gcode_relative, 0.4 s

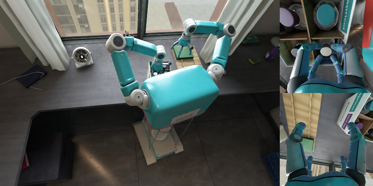R 340 -202 1077, 0 -1 -100, 70 72 -1, 126, tips 0 -71 123, 71 0 123, 0 71 123, -71 0 123. L 265 27 988, -1 1 -100, -89 -45 1, 36, tips 0 25 123, 25 0 123, 0 -25 123, -25 0 123. Base. Camera -351 424 1930, 46 -21 -87, -35 -94 4

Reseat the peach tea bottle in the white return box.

T2 G91 G1 X-0.2 Y-1.4 Z-5.2 A0.3 B0.1 C0.0 S36.2
